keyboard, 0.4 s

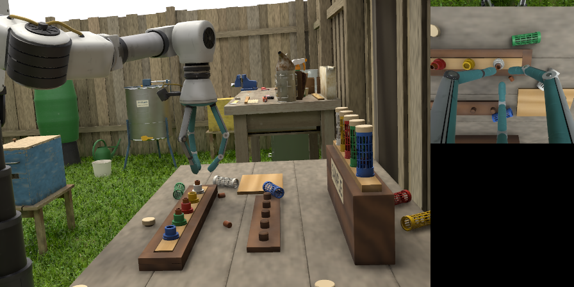R -48 237 1153, -3 100 0, 60 1 80, 28, tips 0 -21 200, 18 10 200, -18 10 199. Base. Camera 1119, -1 16 99, 100 7 0

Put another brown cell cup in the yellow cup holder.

> d11 r6 w8 i1 q27 j1
